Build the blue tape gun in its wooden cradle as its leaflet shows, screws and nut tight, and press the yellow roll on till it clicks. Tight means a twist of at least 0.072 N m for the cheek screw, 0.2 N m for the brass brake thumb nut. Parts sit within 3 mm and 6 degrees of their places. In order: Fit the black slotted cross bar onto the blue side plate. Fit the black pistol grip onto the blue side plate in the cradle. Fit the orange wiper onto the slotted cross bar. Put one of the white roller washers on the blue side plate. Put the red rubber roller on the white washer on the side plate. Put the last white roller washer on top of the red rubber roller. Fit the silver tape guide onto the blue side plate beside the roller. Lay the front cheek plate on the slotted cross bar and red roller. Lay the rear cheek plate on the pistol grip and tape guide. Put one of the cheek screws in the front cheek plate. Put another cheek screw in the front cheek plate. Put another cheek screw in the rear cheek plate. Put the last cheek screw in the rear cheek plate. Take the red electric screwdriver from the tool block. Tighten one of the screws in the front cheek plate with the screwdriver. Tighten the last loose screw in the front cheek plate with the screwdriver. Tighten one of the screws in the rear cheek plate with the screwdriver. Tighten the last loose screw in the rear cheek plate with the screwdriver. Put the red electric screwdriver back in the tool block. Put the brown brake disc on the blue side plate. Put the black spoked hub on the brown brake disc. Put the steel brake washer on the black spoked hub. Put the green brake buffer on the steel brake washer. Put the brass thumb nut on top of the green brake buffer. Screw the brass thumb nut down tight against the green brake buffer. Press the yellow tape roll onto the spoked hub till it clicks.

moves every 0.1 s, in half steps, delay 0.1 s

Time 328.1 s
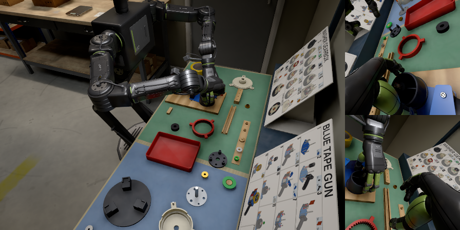C544 R533655433519597517572475565056t515503626i520594627m505556610r490541566l478539559e434621401 L533685471501600499489501599084t514502624i524404625m506404626r490460566l479461560e538627570

Rm501499484
Rm500500492
hold
hold
Rm500499499
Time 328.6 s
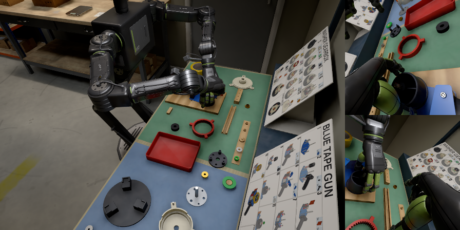C544 R533655433519597517572475565073t515488623i515605624m506544575r490541566l478539559e434621401 L533685471501600499489501599084t514502624i524404625m506404626r490460566l478461560e538627570

R504502496499510499500t500515502i499490502 L500488503
R515510478497528503500t500517499i499489501e496486498 L500468503
R525516465497544505500t500515496i500487499 L498448504
R531516456495552507500t500511490i500489492 L498438504
R532518455495554507500t501511485i501486483 L498440504
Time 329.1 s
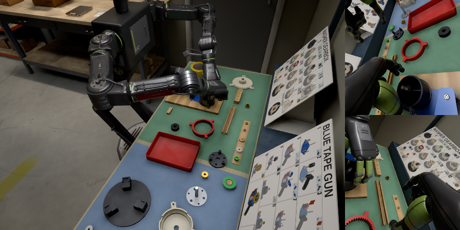C544 R537658427519598511586478546046t515506621i515590624m506543574r490541566l478539559e433619401 L533678471501600498489502599084t514502624i524404625m506404626r490460566l478461560e539624571

R535518455495554507500t501511488i501489485 L500448503
R534520457495554507500t501506492i501496492 L500464503
R534520454495556507500t500503497i500497498 L499482501
R534520454498556507500t500503499i500501500 Le500490494
R534520454500556508500t500505499i500498499m500500498r500500499l500501499
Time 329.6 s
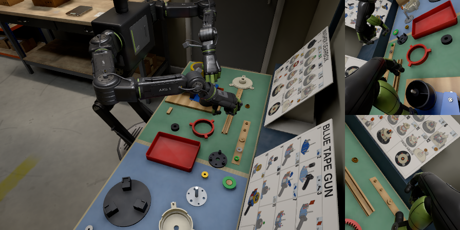C544 R546664413514599500599486499027t516518606i516577608m506543574r490541566l478539559e439615402 L533668471501600498489502599084t514502624i524404625m506404626r490460566l478461560e539619571

R534520454500554508500t500501500m501500500r500499500l501500500
R532522455500554508500t500501500i501495499m500500499r500500499l501500499e561496526
R531528456501556507500t500503499i501494498m500500497r500500497l500500497
R528532459501556507500t500498500i500500501m500500501r500500501l500500501
R523542466502556506500i499502501
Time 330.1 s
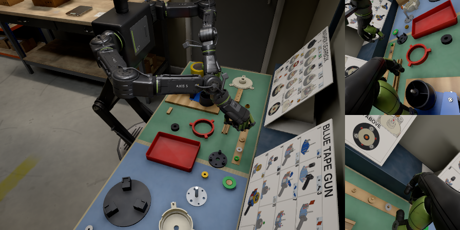C544 R555672400505600497586494450020t516522606i517571606m506543572r490540564l479539557e453615408 L533669471501600499489502599084t514502624i524404625m506404626r490460566l478461560e539618571

R517552477502554506500t500497501r500500502l500500502
R509558486502546506500i500501500
R504562496503530503500
R500560500500516500500
R499552501e519522518
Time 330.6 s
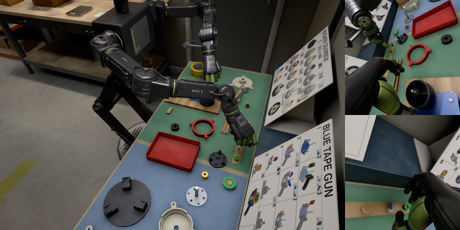C544 R559687395500600500561500421025t516519607i516574608m506543574r490540566l479539559e467622417 L533669471501600498489502599084t514502624i524404625m506404626r490460566l478461560e539618571

R497536503e511518512
R497514503e505514506
Re507504505
R498494504500500500500
hold
